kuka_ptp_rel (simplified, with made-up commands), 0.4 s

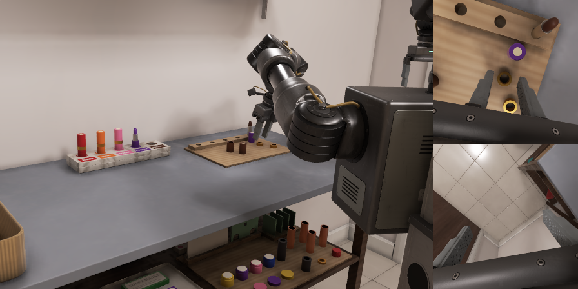R joints 141 16 -141 68 -84 55 122, 572 -312 263, 0 0 -100, 0 100 0, 110. L joints 110 3 -125 55 -71 18 -5, 710 185 46, 24 16 -96, 55 -84 0, 38. Torso joints 549. Base. Camera -761 623 460, 94 -18 -29, -17 -98 5

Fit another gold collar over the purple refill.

L: PTP_REL {A1 -1.42, A2 0.37, A3 0.12, A4 0.48, A5 0.92, A6 -1.42, A7 0.57}
